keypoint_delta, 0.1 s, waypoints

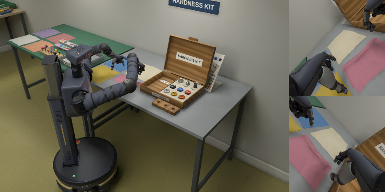R -64 1020 1873, 1 100 0, 43 0 90, 35, tips 15 21 124, 24 71 126, 6 72 126, -10 40 66, -21 40 59. L -233 1021 2016, 0 100 0, -80 0 -60, 66, tips 15 7 124, 17 -104 124, 6 -44 78, -10 -41 66, -21 -39 60. Base. Camera 1123, -1 55 84, 100 1 0

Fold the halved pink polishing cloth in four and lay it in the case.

R500500500503500504499500496t500500500i500500500m500501499r500500500l500500500 L500500500495500498505500502t500505499i499498499m500501499r500500500l499500499 B500500500
